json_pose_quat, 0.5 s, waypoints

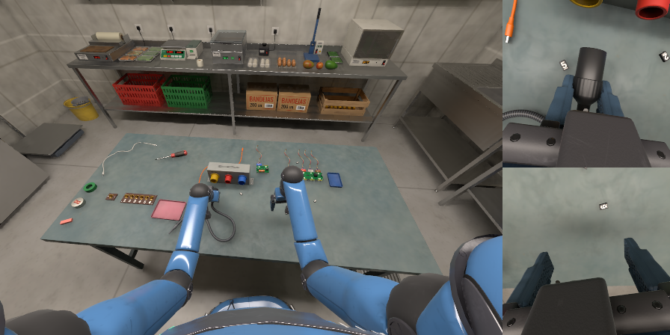R 495 -183 132, 0 0 -100, 0 -100 0, 94. L 607 146 63, 43 -7 -90, -16 -99 0, 33. Base. Camera 107 -6 874, 65 -5 -76, -8 -100 0
{"right": {"position": [0.495, -0.183, 0.132], "rotation": [0.000, -1.000, 0.000, 0.000], "gripper": 0.094}, "left": {"position": [0.607, 0.146, 0.063], "rotation": [0.018, 0.972, -0.078, 0.222], "gripper": 0.033}, "base": [0.000, 0.000, 0.000]}

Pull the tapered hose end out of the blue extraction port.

{"right": {"position": [0.496, -0.183, 0.132]}, "left": {"position": [0.652, 0.159, 0.064], "rotation": [0.016, 0.972, -0.077, 0.222], "gripper": 0.000}}
